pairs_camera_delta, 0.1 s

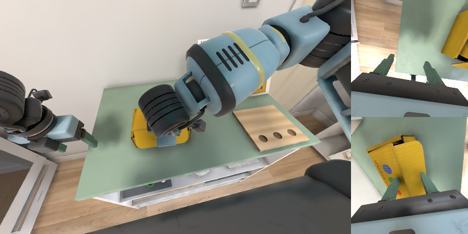R -36 45 410, -8 26 96, 12 96 -25, 56. L -291 85 359, -2 55 83, 99 -13 10, 79. Base. Head -12 50. Camera 452, 0 -64 -77

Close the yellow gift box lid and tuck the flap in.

R: position x=+0 y=+9 z=+8 rotation rx=-3.4 ry=+0.4 rz=-0.4 grip=-1 | L: position x=+0 y=+0 z=+0 rotation rx=+0.1 ry=+0.0 rz=+0.0 | base forward=+0 left=+0 turn_left=+0.0 | head pan=-0.2 tilt=-0.1
